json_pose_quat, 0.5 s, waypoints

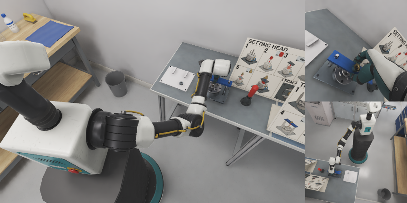R 537 -557 126, 0 0 -100, 94 -35 0, 34, tips 15 22 124, 24 70 126, 7 70 125, -10 43 56, -22 41 51. Base. Camera -174 -346 928, 53 15 -83, 15 -99 -8
{"arm": {"position": [0.537, -0.557, 0.126], "rotation": [0.000, 0.822, 0.569, -0.001], "gripper": 0.034, "thumb": [0.015, 0.022, 0.124], "index": [0.024, 0.070, 0.126], "middle": [0.007, 0.070, 0.125], "ring": [-0.010, 0.043, 0.056], "little": [-0.022, 0.041, 0.051]}, "base": [0.000, 0.000, 0.000]}

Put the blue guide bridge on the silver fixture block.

{"arm": {"position": [0.537, -0.558, 0.125], "rotation": [0.000, 0.823, 0.568, -0.001], "gripper": 0.055, "thumb": [0.015, 0.011, 0.124], "index": [0.024, 0.081, 0.126], "middle": [0.007, 0.081, 0.126], "ring": [-0.010, 0.040, 0.060], "little": [-0.021, 0.039, 0.055]}}
